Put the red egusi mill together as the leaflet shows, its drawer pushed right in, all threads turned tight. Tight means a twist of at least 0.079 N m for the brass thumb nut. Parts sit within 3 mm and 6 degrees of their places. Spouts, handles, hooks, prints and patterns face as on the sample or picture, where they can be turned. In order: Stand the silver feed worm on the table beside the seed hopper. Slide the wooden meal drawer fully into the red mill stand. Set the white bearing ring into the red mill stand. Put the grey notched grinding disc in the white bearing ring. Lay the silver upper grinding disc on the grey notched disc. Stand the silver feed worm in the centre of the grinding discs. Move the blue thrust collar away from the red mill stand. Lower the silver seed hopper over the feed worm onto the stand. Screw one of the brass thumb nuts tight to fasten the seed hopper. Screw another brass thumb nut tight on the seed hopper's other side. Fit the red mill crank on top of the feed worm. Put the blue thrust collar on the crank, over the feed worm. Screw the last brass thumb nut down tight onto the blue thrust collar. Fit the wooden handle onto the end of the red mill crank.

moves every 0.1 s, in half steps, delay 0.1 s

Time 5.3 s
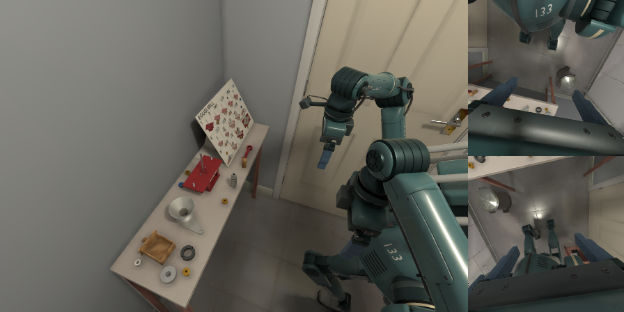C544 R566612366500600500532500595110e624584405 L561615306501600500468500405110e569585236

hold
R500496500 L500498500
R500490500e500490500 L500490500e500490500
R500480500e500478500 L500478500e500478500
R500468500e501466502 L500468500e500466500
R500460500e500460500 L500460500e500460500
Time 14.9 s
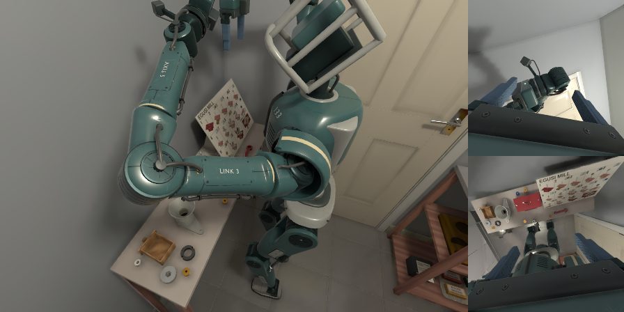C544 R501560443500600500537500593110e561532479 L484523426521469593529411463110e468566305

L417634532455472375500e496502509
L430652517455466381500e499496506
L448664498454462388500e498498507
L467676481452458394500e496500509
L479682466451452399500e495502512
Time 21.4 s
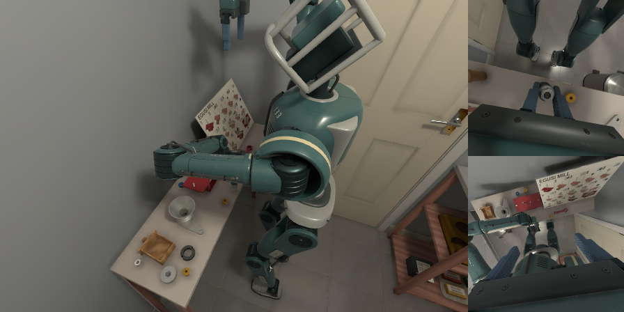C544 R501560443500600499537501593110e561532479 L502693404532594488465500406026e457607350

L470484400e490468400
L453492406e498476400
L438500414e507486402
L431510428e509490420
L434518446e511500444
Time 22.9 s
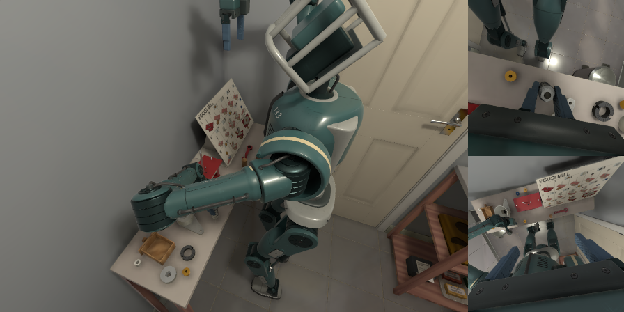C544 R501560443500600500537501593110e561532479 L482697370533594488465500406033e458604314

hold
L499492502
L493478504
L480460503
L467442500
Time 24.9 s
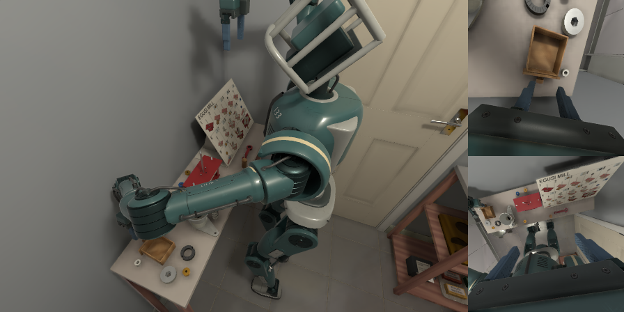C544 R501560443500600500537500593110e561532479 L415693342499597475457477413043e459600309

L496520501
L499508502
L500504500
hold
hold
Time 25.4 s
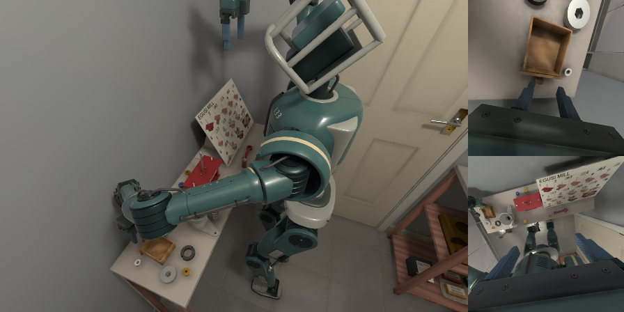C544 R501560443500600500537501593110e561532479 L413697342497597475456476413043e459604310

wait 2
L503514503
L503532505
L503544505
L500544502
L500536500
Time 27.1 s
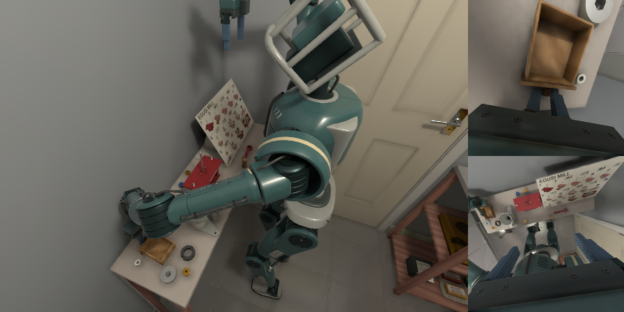C544 R501560443500600500537501593110e561532479 L414709342497597475456476413017e458611314

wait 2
L502482500
L504460501
L511432503500504500500e502454475
L522416505500512498500e506442466
L530418507500522500500
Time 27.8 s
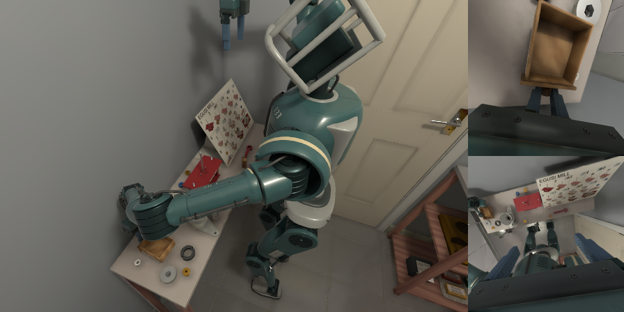C544 R501560443500600500537500593110e561531479 L415701343497597475455476414017e459606311

L535434508500532500500
L537446510500538498500
L540454511500538498500
L542462512500538498500
L542468512500538500500
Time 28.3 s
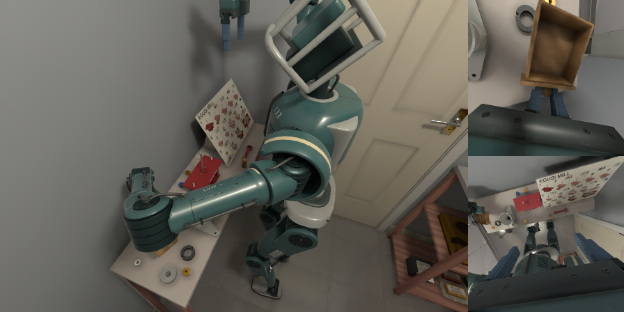C544 R501560443500600500537501593110e561532479 L425683345490597477432476431017e463595300

L540472513500536500500e513480478
L543476514500536500500e511482485
L543480516500538498500
L541484517498538499500
L541486517500538500500
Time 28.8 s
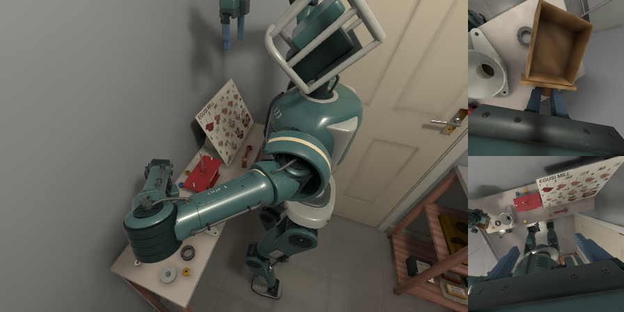C544 R501560443500600499537501593110e561532479 L437675349482597482412476460017e466590294

L541488517500536500500
L541490517500536498500
L540494519500538498500e505510488
L540496519500538500500
L540496519500538500500
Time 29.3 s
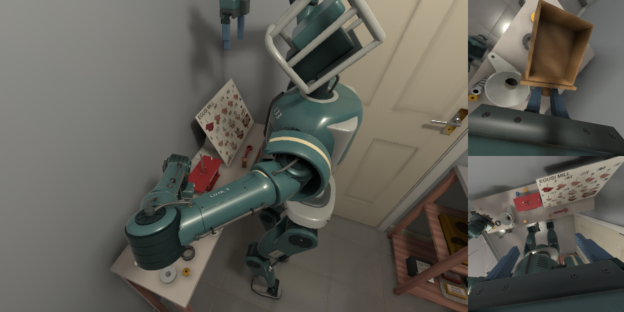C544 R501560443500600500537501593110e561532479 L448672354477597489403477494017e468590291

L540496521500538500500
L540498521500538500500
L540502521500538498500
L539502524500538498500
L539502524502536500500
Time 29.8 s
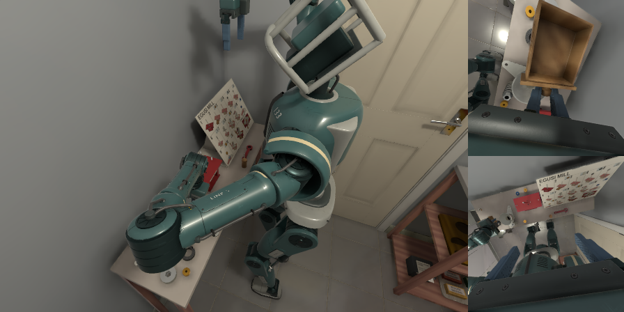C544 R501560443500600500537500593110e561532479 L459672360475597498407477529017e468591291

L539504524502536500500
L537506524500538500500
L535508525500538500500e488496519
L535508526500538498500
L535508526500538500500
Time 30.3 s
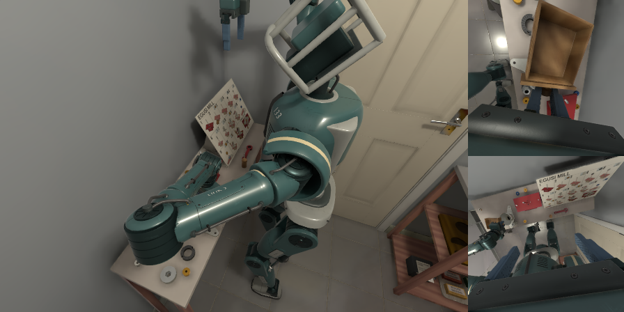C544 R501560443500600500537501593110e561532479 L470673366476597508423476560017e466591295

L535510526500538500500
L535512526500538500500
L534514529500538500500
L532514531500536500500
L534516531500536498500
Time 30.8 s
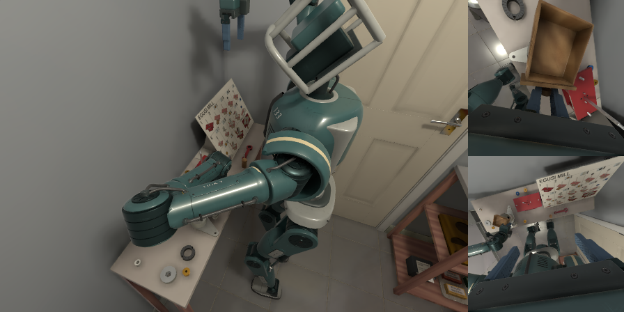C544 R501560443500600500537500593110e561532479 L479676374481597516450476583017e462592303

L534516531502538500500
L536518530502538500500
L536520530500538500500e484502551
L535522533500538500500e487508557
L535524535500538500500e489514556
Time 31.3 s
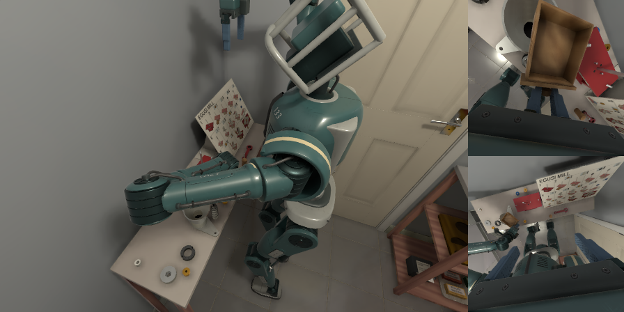C544 R501560443500600500537500593110e561532479 L489681382488597522482476596017e457595315

L533524535500536500500
L532526538500538500500
L532530540500538500500
L529534542502538500500
L525540543502536500500
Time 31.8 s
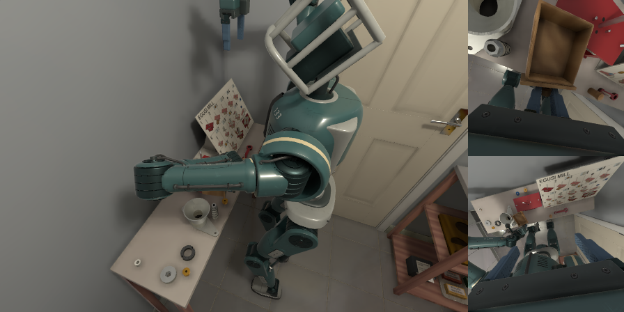C544 R501560443500600500537500593110e561532479 L498688393496597524518477596017e455599331

L520542542500534500500
L517540537500528500500
L511536530500520500500
L504524517500512500500
L502512508500506500500
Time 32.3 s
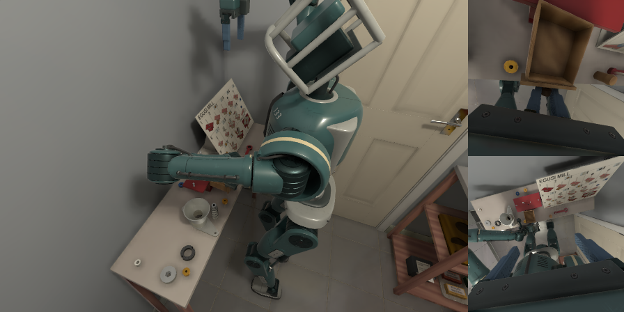C544 R501560443500600500537500593110e561532479 L503699403504597525544476587017e456604346

L500504502
L500502500
hold
hold
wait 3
L500510502
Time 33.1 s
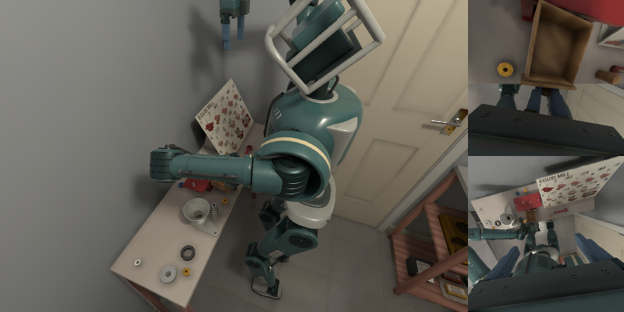C544 R501560443500600500537501593110e561532479 L503701404504597525546476585017e456605348

L503520503
L505522503
L502522501e502528491
L500518500e503530485
L498514500e501522485
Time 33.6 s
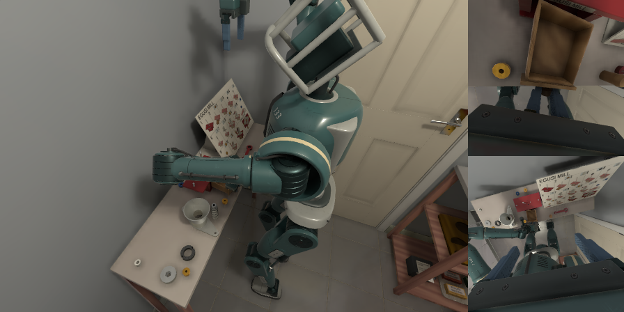C544 R501560443500600500537501593110e561532479 L504706405505597525546476585017e457610348

L498508500500498498500e500510492
L499502502e499502496
L495500503500500498500
L490500502
L489500497
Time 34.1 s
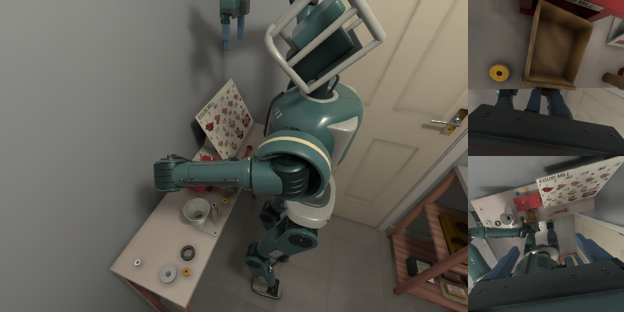C544 R501560443500600500537501593110e561532479 L503708405505597525545476586017e457613346

L492500492e499508480
L494500493e500516475
L496500499e501512485
L494500508500492500500e501508498
L494500516500484500500e504510507
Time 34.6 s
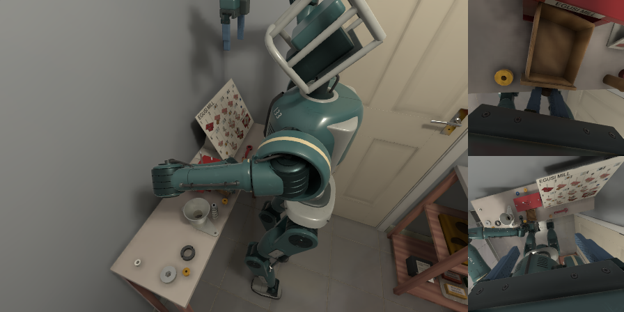C544 R501560443500600500537501593110e561532479 L501707404506597525546476585017e457614342

L493500520500484500500e506516509
L491500521500486502500e504512507
L489500515500490502500
L490502509
hold
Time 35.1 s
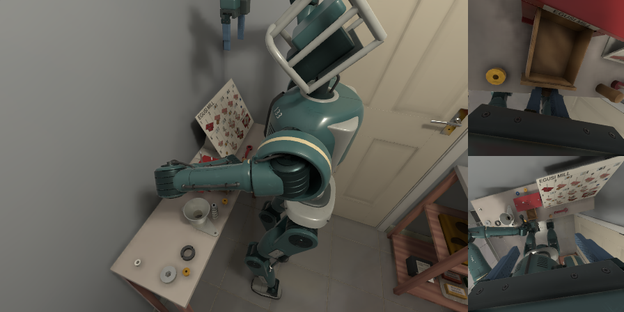C544 R501560443500600500537500593110e561532479 L500707408503597525536476590018e458617344

hold
L485500508
L476500512
L472500513
L474500512
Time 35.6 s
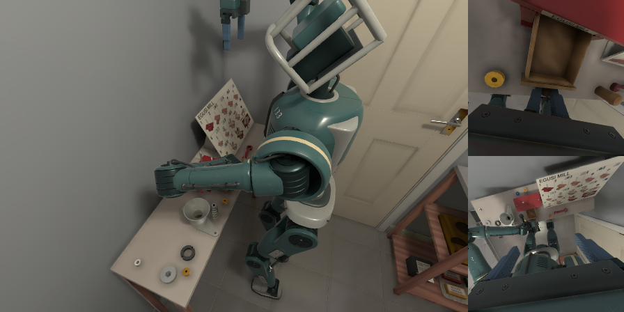C544 R501560443500600500537500593110e561532479 L499708409503597525535476590018e458617345

L481498509
L487498507501498504500
hold
hold
L480500509
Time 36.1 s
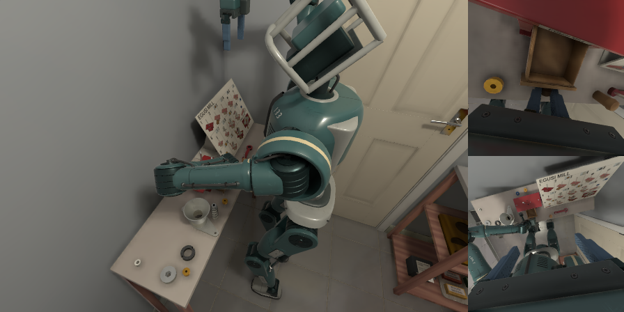C544 R501560443500600500537501593110e561532479 L497708410502597524535476591018e458616345

L466500514
L453498518
L449498520
L447500521
L451500520
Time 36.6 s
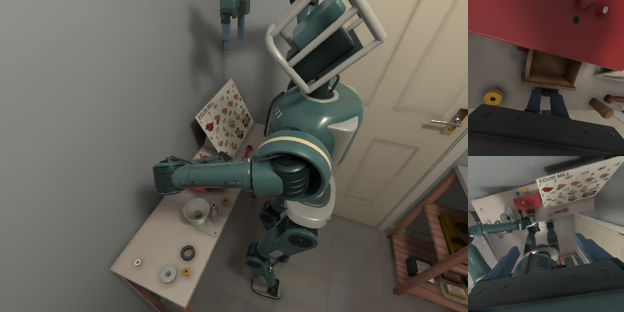C544 R501560443500600500537500593110e561532479 L490708413503597525535476591018e457614345

L459498516
L466498514
L472500511
L476500510
L480500509
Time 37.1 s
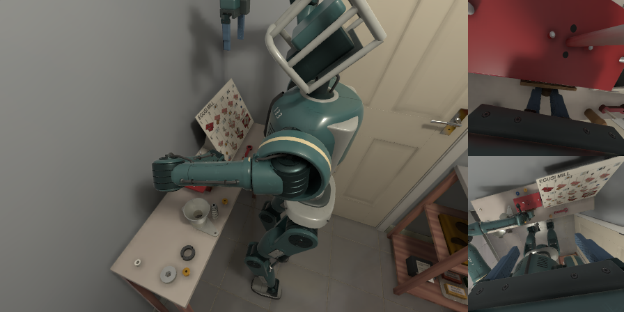C544 R501560443500600500537500593110e561532479 L482708416502597525535476591018e457612346

L481500507
L483500506
L483500506503500503500
hold
hold
L479500507
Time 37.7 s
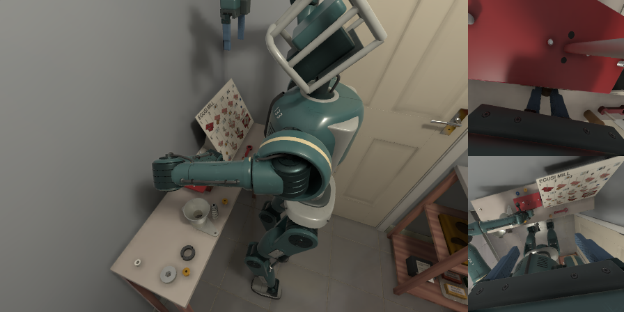C544 R501560443500600500537500593110e561532479 L481708417503597525535476591018e457612346

L476500510
hold
hold
hold
L472500511
L468500512
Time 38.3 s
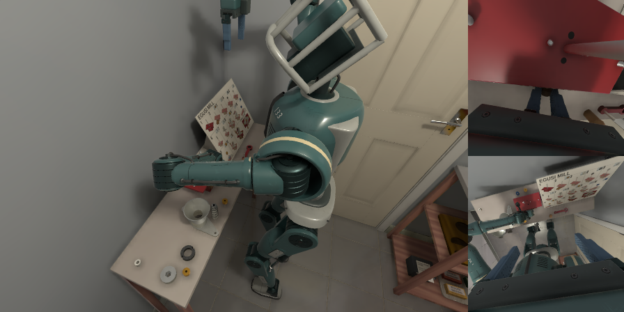C544 R501560443500600500537500593110e561532479 L481708417504597524535476590018e457612346

hold
hold
hold
hold
L472500511
L468500512
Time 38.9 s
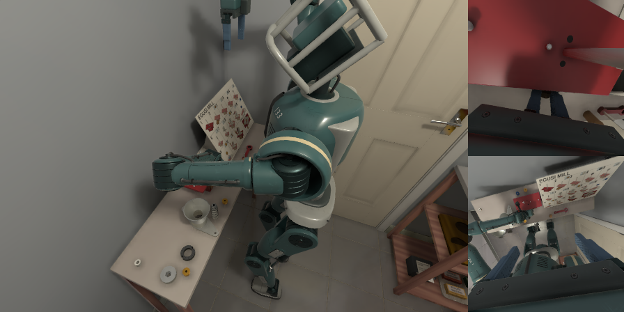C544 R501560443500600500537500593110e561532479 L480708417504597525535476590018e457612346

L464500513
L463500515
hold
hold
hold
L455500517
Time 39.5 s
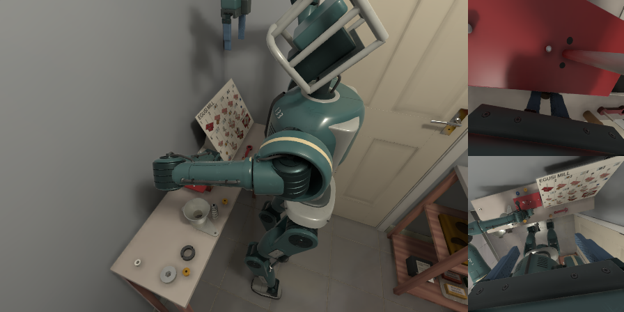C544 R502559443500600500537500593110e561532479 L480708417505597524535476590018e457612346

L449500518
L447500521
hold
hold
L457500517e499492504
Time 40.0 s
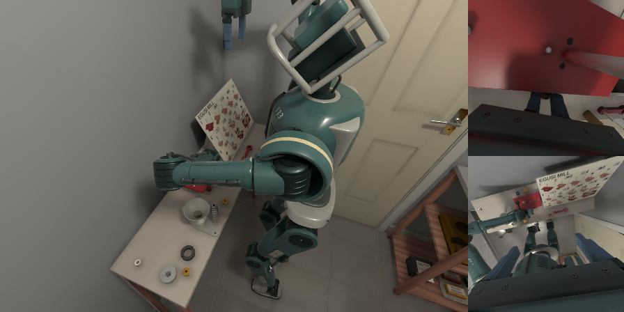C544 R502559442499600500537500593110e561532479 L480708417506597523535476590018e457612347

L466500512505496511513
L475500508
L487500505
L496498501
L501498498
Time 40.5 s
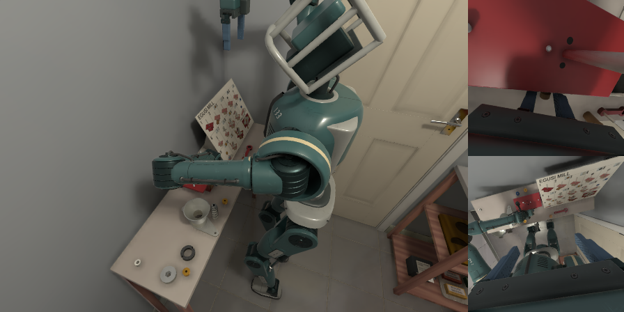C544 R501560443500600500537501593110e561532479 L480708417503597524535476591031e457611347

L504498499503500503500
L504500499
hold
hold
hold
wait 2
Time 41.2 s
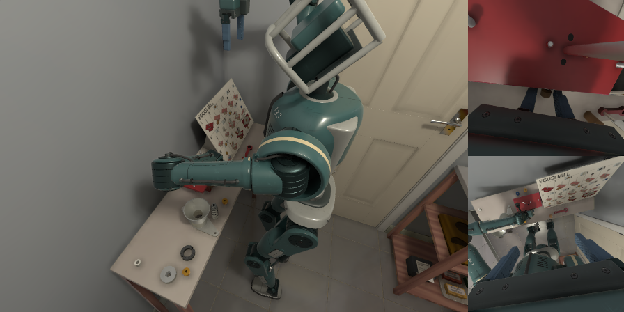C544 R501560443500600500537500593110e561532479 L480708417501597526535475590031e457611346

L502500500
hold
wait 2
L499482496
L497462488
L492440475499494504500
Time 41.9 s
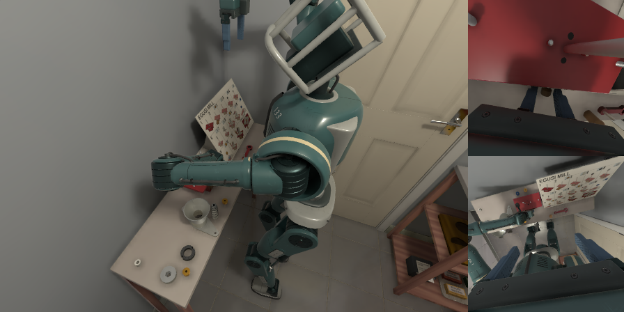C544 R501560443500600500537501593110e561532479 L481706416501597526535475590031e456610345

L482424461499490506500
L466426442498484509500
L452438427497478511515e498442424
Re500498500 L441452418497474513500
L434466413497472515500
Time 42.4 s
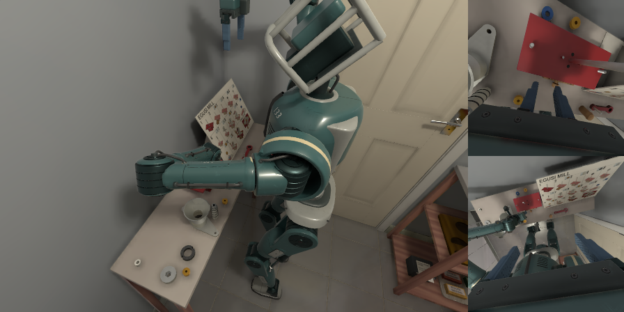C544 R501559443500600499537501593110e561531479 L472686401490597524523479595039e455594325

L431478412495470515500
L429482410494468516500e522498412
L429490408491466514500e525510424
L431494410491466514500e527514432
L429498412490466517500e526520438
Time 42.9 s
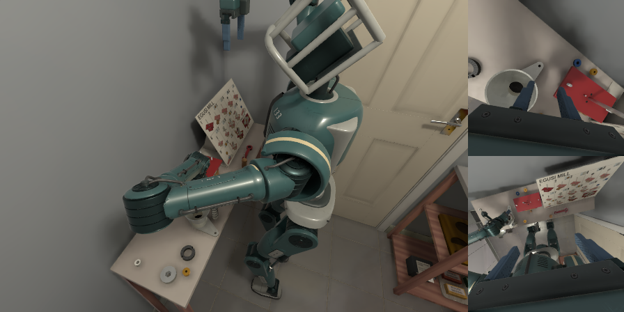C544 R501560443500600499537501593110e561532479 L455682379472595515500485599046e460593306

L431504412489466515500e524516453
L431506412489466513500
L431508410489466513500
L431512410489466513500e517520469
L433516409486468512500e517522477
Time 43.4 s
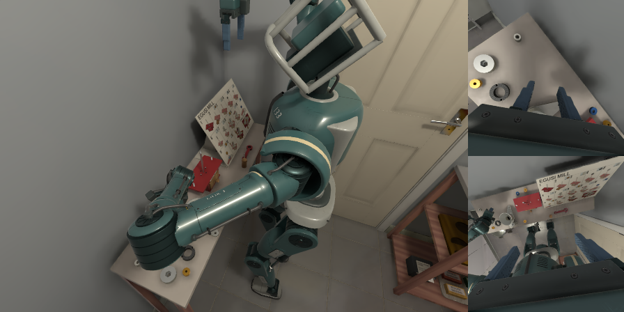C544 R501560443500600500537501593110e561532479 L436682355458591494469492595046e467596293

L433522411486470512500e509516487
L434528415488470511500e501510498
L439540418490472509500
L445548427491478506500
L461548448493486504500
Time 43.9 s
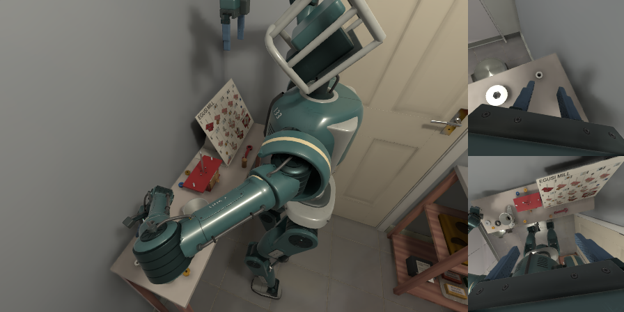C544 R501560443500600500537501593110e561532479 L418690330455584471444498583046e469601290

L478544470497492503500
L491532488
L497518497
hold
hold
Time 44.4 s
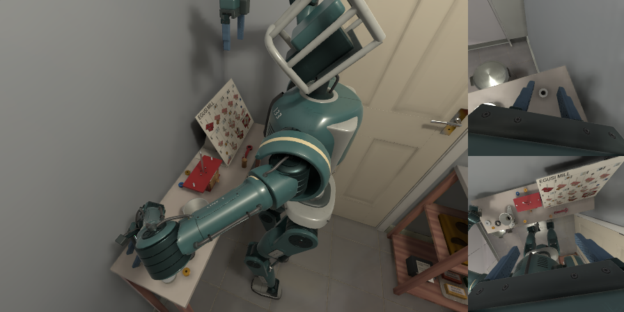C544 R501560443500600500537501593110e561532479 L412700322456582465438500578046e467606293

L500500500
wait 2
L502514500
L502528500498500499500
L500538502
L500540502
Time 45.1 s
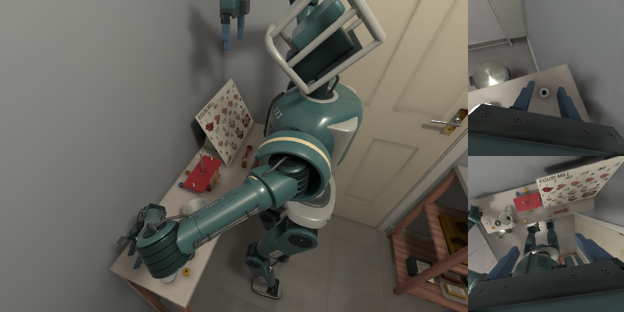C544 R501560443500600500537500593110e561532479 L412703322456582464438500578046e466608295

L502534500e500522508
L500522500e504522501
L500510500
hold
hold
